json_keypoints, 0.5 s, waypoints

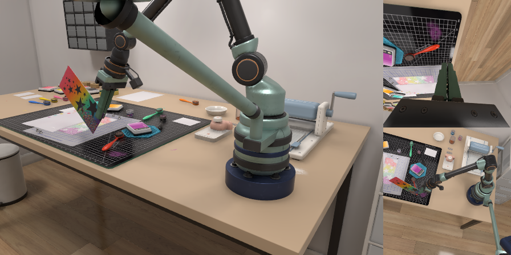R 454 134 141, 41 12 -90, -2 99 12, 1. Camera -284 685 395, 56 -76 -32, -81 -59 0
{"arm": {"points": [404.4, 119.5, 249.9, 453.7, 123.5, 140.1, 453.3, 144.6, 142.7]}}

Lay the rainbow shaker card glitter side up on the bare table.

{"arm": {"points": [383.4, 71.3, 269.6, 391.7, 64.1, 149.7, 378.7, 79.3, 149.6]}}
